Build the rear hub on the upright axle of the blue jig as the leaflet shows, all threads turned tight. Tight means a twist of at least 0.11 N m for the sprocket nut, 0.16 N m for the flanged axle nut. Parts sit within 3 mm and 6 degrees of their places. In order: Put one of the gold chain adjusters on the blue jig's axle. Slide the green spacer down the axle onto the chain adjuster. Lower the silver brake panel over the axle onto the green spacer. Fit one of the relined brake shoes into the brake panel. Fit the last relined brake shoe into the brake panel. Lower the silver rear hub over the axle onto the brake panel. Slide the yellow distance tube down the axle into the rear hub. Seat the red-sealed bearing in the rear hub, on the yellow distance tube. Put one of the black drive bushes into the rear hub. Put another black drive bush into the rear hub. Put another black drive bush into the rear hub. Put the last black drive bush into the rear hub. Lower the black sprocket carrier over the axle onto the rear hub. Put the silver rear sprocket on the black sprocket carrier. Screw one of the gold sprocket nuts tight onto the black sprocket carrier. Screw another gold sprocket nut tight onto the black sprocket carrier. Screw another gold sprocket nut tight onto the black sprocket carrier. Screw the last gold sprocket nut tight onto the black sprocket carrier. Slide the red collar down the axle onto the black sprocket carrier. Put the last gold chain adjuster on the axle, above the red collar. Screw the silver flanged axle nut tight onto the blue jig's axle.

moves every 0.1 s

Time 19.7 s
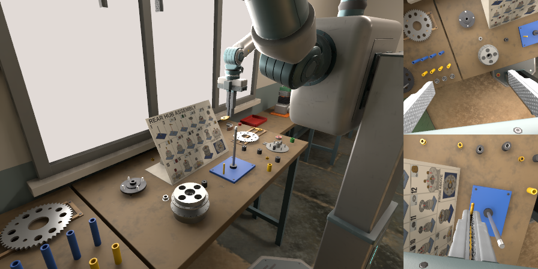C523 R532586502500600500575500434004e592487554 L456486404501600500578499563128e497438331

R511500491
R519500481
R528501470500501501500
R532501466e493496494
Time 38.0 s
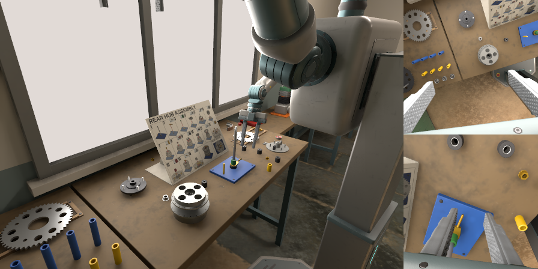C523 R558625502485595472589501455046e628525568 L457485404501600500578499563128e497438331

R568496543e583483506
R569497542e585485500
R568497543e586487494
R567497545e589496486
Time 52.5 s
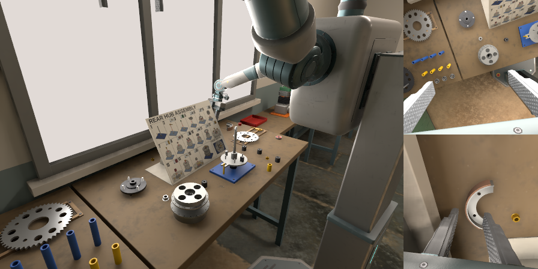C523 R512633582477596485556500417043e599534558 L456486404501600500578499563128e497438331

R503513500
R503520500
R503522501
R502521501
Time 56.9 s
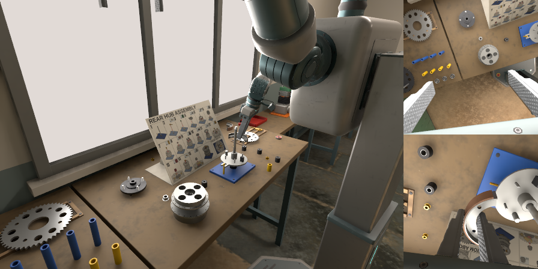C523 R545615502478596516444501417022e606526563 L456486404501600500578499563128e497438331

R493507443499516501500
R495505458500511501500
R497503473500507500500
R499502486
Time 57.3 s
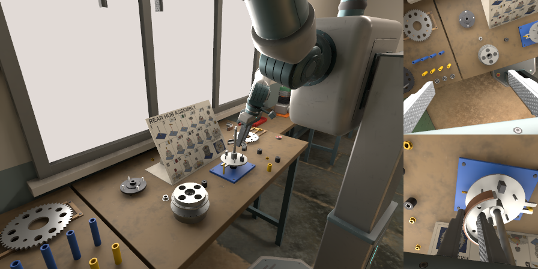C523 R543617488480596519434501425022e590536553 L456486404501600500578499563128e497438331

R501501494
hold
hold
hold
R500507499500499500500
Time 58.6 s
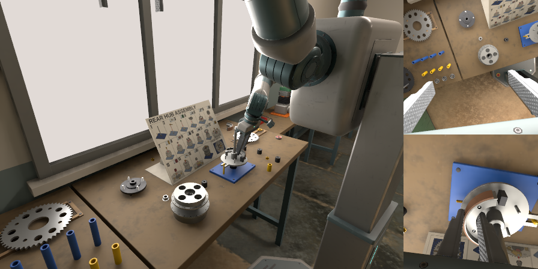C523 R542627488480596517435500424022e590543551 L456486404501600500578499563128e497438331

hold
hold
hold
R501501500500500499510
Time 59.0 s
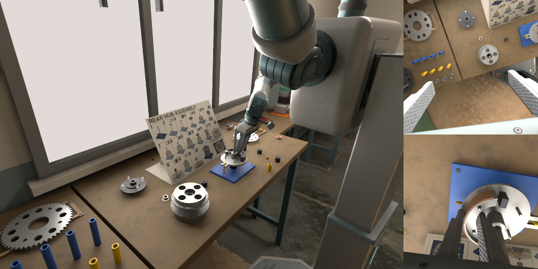C523 R542628488479596517435500424022e590544551 L457486404501600500578499563128e497438331

R501501500500500499509
hold
R502499499
R502491500
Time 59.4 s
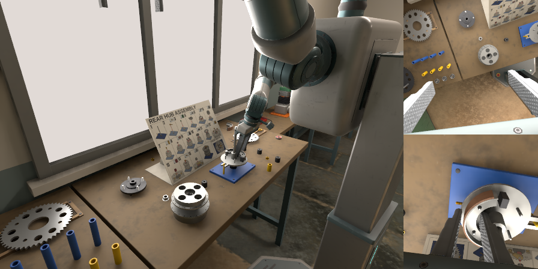C523 R542629488480596517435500424031e590544551 L456486404501600500578499563128e497438331

R502479501
R502464507500495499500e502469511
R502453516498486497500e512450520
R503454529497476495500e528438529
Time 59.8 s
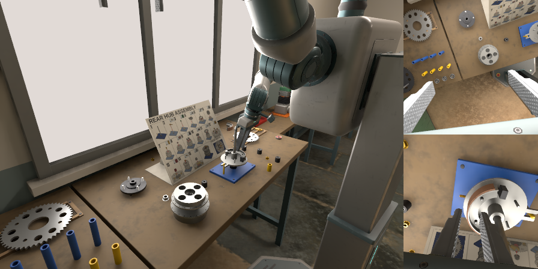C523 R543620490480597516439501421031e591536554 L456486404501600500578499563128e497438331

R504464543496467493500e542434532
R505478556496463491511e549437530
R506492567497462491500e550450524
R505501574497462491500e547463518
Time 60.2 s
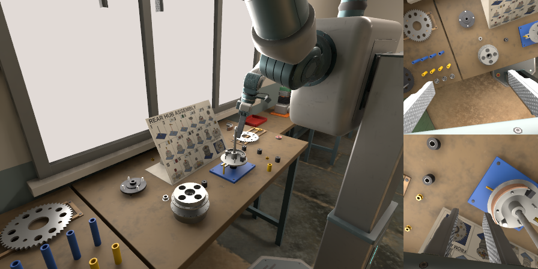C523 R544611506486599505473501404042e605516563 L457486404501600500578499563128e497438331

R506507578498463491500
R506510580500463491500
R507512581501462491500
R507512581503460491500
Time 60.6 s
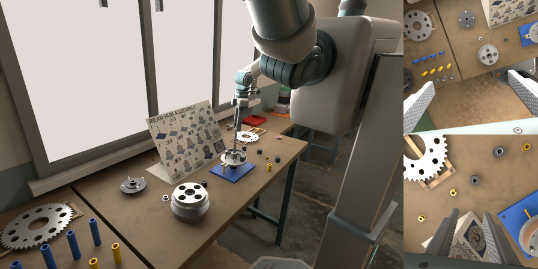C523 R546614532495600499514500401042e617510567 L456486404501600500578499563128e497438331

R507513583504458491500
R507514585505457491500
R507514587506457491500
R507514587507458492500e493508499
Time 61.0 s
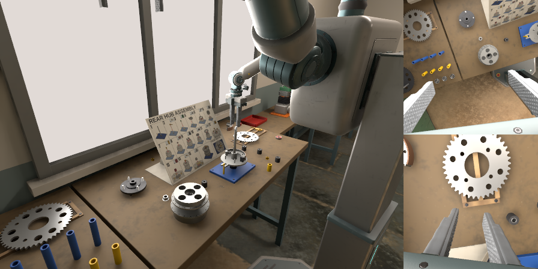C523 R548619559505600503558500418042e619511567 L456486404501600500578499563128e497438331

R506513588508459493500e491508497
R505513588509460494500
R504512587510461495500
R503512583510462497500
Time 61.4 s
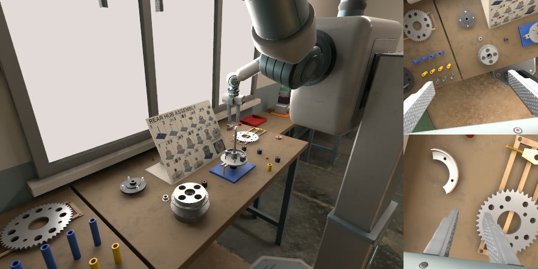C523 R549623588508599515588500452042e617514567 L456486404501600500578499563128e497438331

R502515571510465498500
R502519557509469498500
R501521536507478499500
R500520519
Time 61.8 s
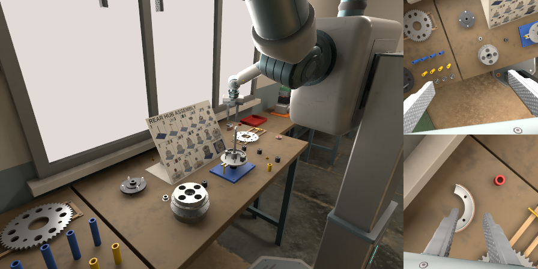C523 R550629609504597525599500485042e617520567 L457485404501600500578499563128e497438331

R500514507502494500500
R500507501
hold
hold
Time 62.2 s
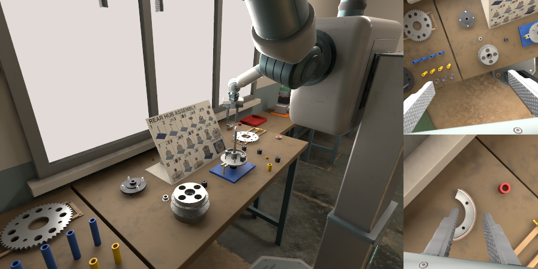C523 R550633611503596527600500490042e616523566 L457486404501600500578499563128e497438331

hold
R502507499
R502515500
R502522500
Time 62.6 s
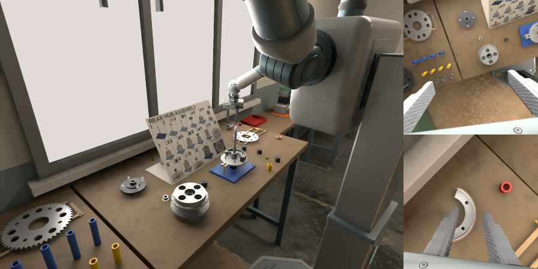C523 R550636610503596527600500490042e616524566 L457486404501600500578499563128e497438331

R501523500
R501521499
R501518499
R501511499
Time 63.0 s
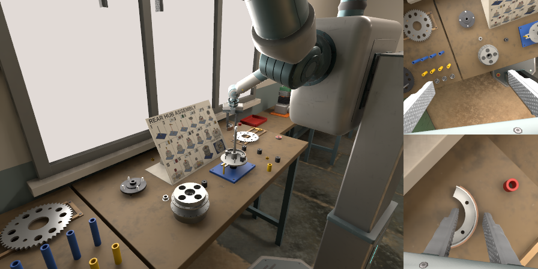C523 R550643611503596527600500490042e614529565 L456486404501600500578499563128e497438331

hold
R501501500
hold
R502499500501500501460
R501499500500500501460
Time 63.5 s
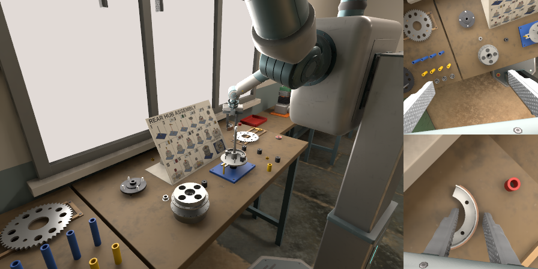C523 R550644610503596527600500490040e614531565 L457486404501600500578499563128e497438331

R502499500500500500460
R501499499500500500500
hold
hold
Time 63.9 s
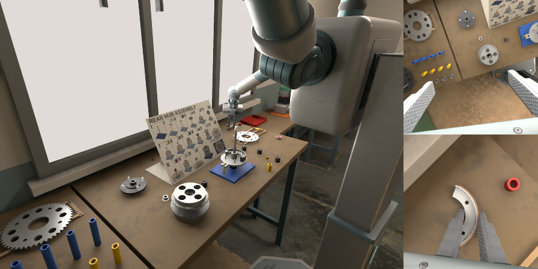C523 R550644610502596528600500490022e614530565 L457486404501600500578499563128e497438331

hold
R501486499
R501471498500501500500
R500450491500505500500e507462506
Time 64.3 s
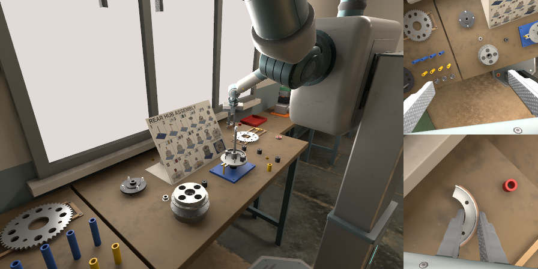C523 R550639610502596528599501490022e615528565 L456486404501600500578499563128e497438331

R500436481500510500500
R498430465500521500500
R497434451499532500500
R495446436499538500500
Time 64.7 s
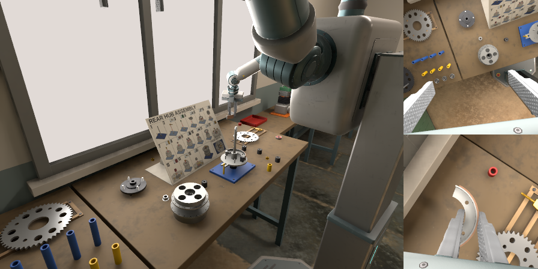C523 R549618599508596527594501466022e617512567 L457485404501600500578499563128e497438331

R493457426499540499500
R492466419499541499500
R491471415499541499500e469480488
R491474414500541499500e466483486
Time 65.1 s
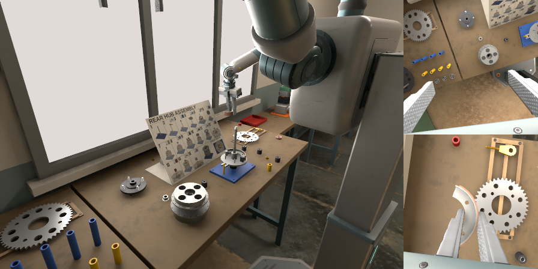C523 R545606574519596520569501428022e610503565 L456486404501600500578499563128e497438331

R490476413500539499500e466485485
R489476413499538499500e466487484
R488476413499536500500
R487476413499535500500
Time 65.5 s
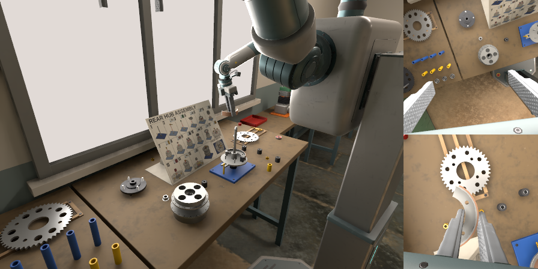C523 R541599546526596510534501406022e599498560 L456486404501600500578499563128e497438331

R487477413499534500500
R487477413499533500500
R487477413499533500500e466486477
R486477413499534500500
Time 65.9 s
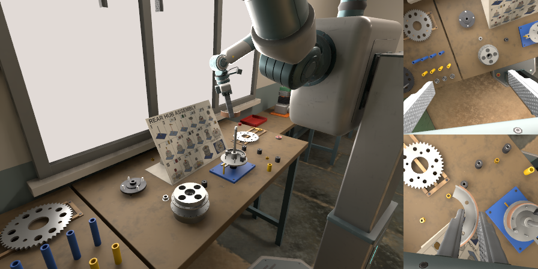C523 R536591518527596500497501400022e589494554 L456486404501600500578499563128e497438331

R486477413499535500500
R486478414499534500500
R487479416499532500500
R490483423499531500500
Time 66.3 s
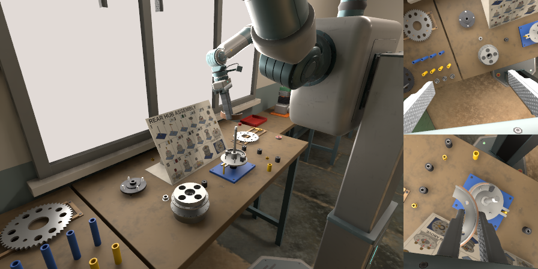C523 R530585490525596490460501408022e578488545 L456486404501600500578499563128e497438331

R494491433499530500500
R499508448500526500500
R502526462500520500500
R504550476500513500500
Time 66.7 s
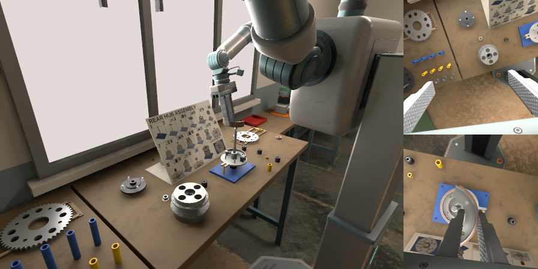C523 R529588473522596483436501423022e571487539 L457486403501600500578499563128e497438331

R503567487
R502572494
R501566498e487544495
R502550499e490532494
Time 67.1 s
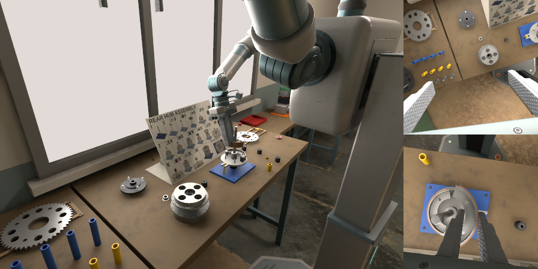C523 R529611471522596482433501425022e566501537 L456486404501600500578499563128e497438331

R502534500
R502518500
hold
hold
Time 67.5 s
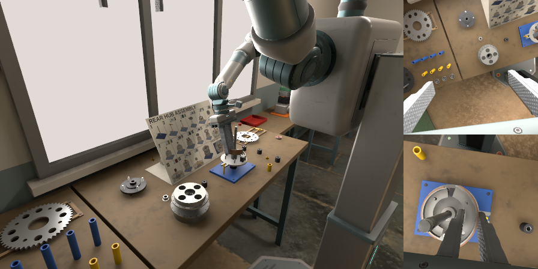C523 R529617471521596482433501425022e564507536 L457486404501600500578499563128e497438331

hold
hold
hold
R502509500
R502518500500501500500
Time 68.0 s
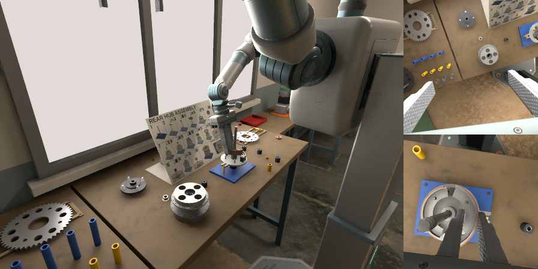C523 R529619471521596482433501425022e564507536 L456486404501600500578499563128e497438331

R502522500
R501518500
R501515499
R501513499
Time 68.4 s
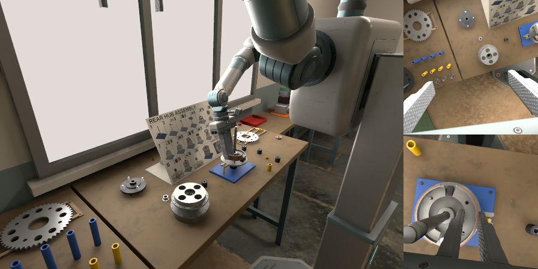C523 R529625471521596482433501426022e564512535 L456486404501600500578499563128e497438331

R501512499
R502512500
R502508500
hold
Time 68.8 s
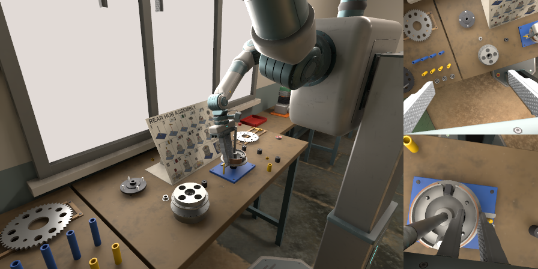C523 R529629471521596482433501426022e563515535 L456486404501600500578499563128e497438331

hold
hold
R501500500501500500510
R501500500500500500509
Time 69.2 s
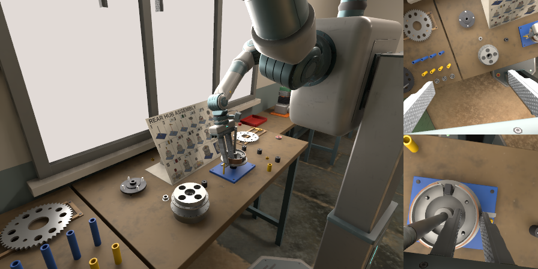C523 R529629471521596482433501426031e563515534 L457486404501600500578499563128e497438331

hold
hold
R502500500
hold
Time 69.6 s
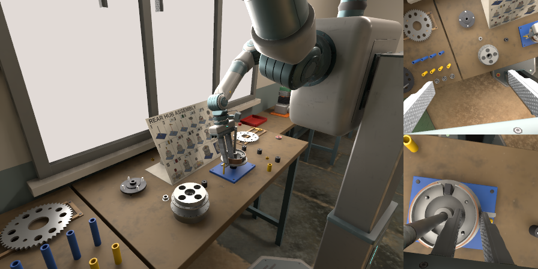C523 R529629471521596482433501426031e563516534 L456486404501600500578499563128e497438331

hold
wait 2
L502499499
L502500498501499500500
L501501495
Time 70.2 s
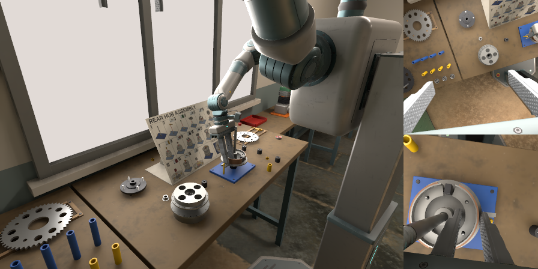C523 R529629471521596482433501426031e563516534 L456486403501600501577499563128e497438331

L499503492501497499500
L498506489502497499500
L496508487502495499500
L496511484503495499500
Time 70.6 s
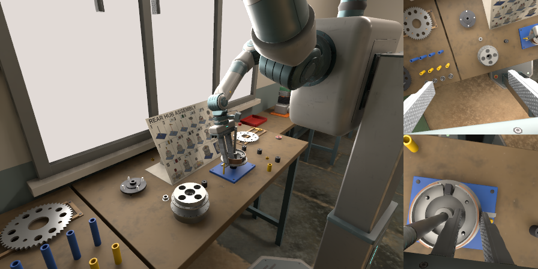C523 R529629471521596482433501426031e563516534 L455488400502600503575497566128e497441328

L495513482503494498500
L495516481504494498500
L494519480504493497500
L494522480504493497500
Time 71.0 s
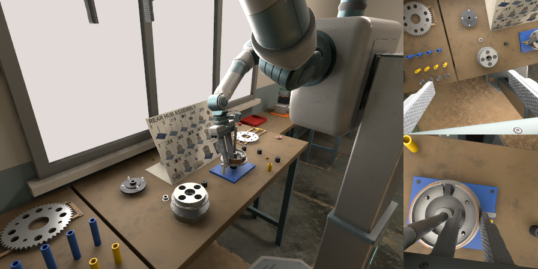C523 R530629471521596482433501426031e563516534 L452494394504600508570491571128e496448321

L494525480505493496500
L494528481505493496500
L495531483505493495500
L495534486505493495500e489537482
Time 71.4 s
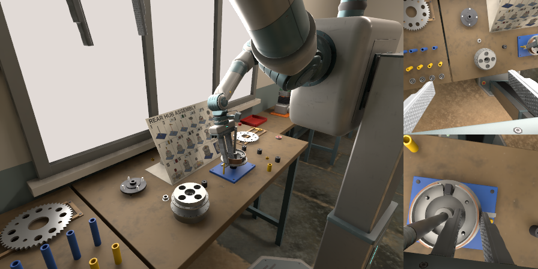C523 R530629471521596482433501426031e563516535 L450503388509599514563483576128e494458314

L496537490505493494500e486542483
L496539493505494494500e484545485
L498541498504495493500e482545489
L499543503504496494500e481545493
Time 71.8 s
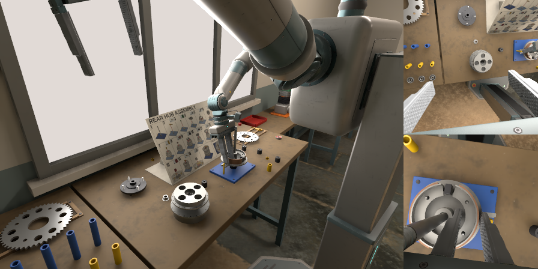C523 R530629471521596482433501426031e563516535 L448517386515597521556474579128e490472308

L500543508503497494500e479547496
L501543513503498494500e477548500
L503542519503500494500e474547505
L504540524503501494500e473545509
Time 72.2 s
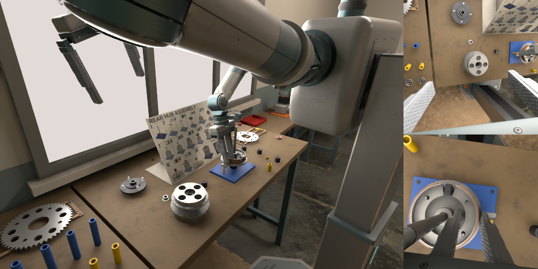C523 R530629471521596482433501426031e563516535 L448531390522594525552467579128e484487307

L505538529502502495500e471543514
L506535533501503496500e470539519
L508532536500503496500e469536523
L509529539500504497500e469533526
